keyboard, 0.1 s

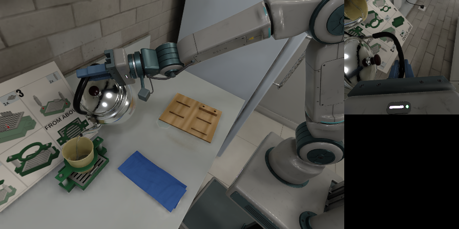R -176 321 397, -95 26 -17, -15 -87 -47, 14. Camera 646, 12 73 67, 99 -16 0

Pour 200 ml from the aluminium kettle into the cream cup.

> d1 x13
